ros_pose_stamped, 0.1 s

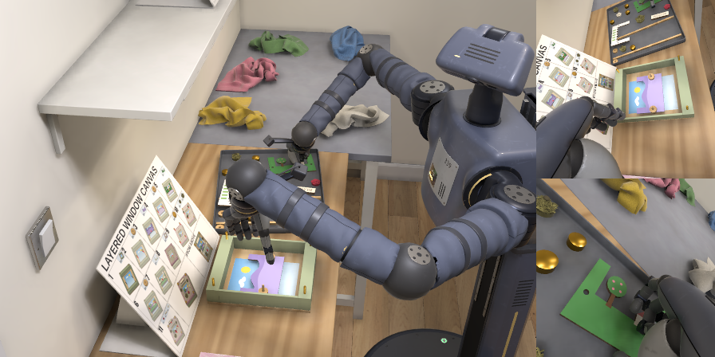R 386 -496 5, 0 -1 -100, -1 -100 1, 30, tips 15 16 107, 16 78 108, 6 43 74, -10 40 66, -21 39 59. L 562 187 311, -17 20 -97, -19 95 23, 96, tips 15 12 123, 21 -106 124, 4 -106 125, -13 -107 122, -28 -104 102. Base. Camera 653 1139 1165, -9 -81 -59, -99 13 -2
right_pose: {position: {x: 0.3860, y: -0.4959, z: 0.0053}, orientation: {x: 1.000, y: -0.006, z: 0.000, w: 0.003}}
right_gripper: {position: 0.0302}
right_thumb: {thumb_x: 0.0153, thumb_y: 0.0158, thumb_z: 0.1072}
right_index: {index_x: 0.0158, index_y: 0.0785, index_z: 0.1080}
right_middle: {middle_x: 0.0064, middle_y: 0.0435, middle_z: 0.0740}
right_ring: {ring_x: -0.0100, ring_y: 0.0401, ring_z: 0.0657}
right_little: {little_x: -0.0214, little_y: 0.0388, little_z: 0.0593}
left_pose: {position: {x: 0.5617, y: 0.1869, z: 0.3113}, orientation: {x: 0.104, y: -0.986, z: -0.109, w: 0.074}}
left_gripper: {position: 0.0960}
left_thumb: {thumb_x: 0.0150, thumb_y: 0.0120, thumb_z: 0.1231}
left_index: {index_x: 0.0211, index_y: -0.1056, index_z: 0.1242}
left_middle: {middle_x: 0.0040, middle_y: -0.1062, middle_z: 0.1253}
left_ring: {ring_x: -0.0126, ring_y: -0.1069, ring_z: 0.1215}
left_little: {little_x: -0.0282, little_y: -0.1044, little_z: 0.1022}
base: {forward: 0.0000, left: 0.0000, turn_left: 0.000}

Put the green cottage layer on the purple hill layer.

right_pose: {position: {x: 0.3860, y: -0.4960, z: -0.0007}, orientation: {x: 1.000, y: -0.006, z: 0.000, w: 0.003}}
right_gripper: {position: 0.0303}
right_thumb: {thumb_x: 0.0154, thumb_y: 0.0152, thumb_z: 0.1077}
right_index: {index_x: 0.0155, index_y: 0.0786, index_z: 0.1080}
right_middle: {middle_x: 0.0065, middle_y: 0.0434, middle_z: 0.0739}
right_ring: {ring_x: -0.0100, ring_y: 0.0400, ring_z: 0.0657}
right_little: {little_x: -0.0215, little_y: 0.0394, little_z: 0.0586}
left_pose: {position: {x: 0.5613, y: 0.1869, z: 0.3114}, orientation: {x: 0.105, y: -0.986, z: -0.110, w: 0.074}}
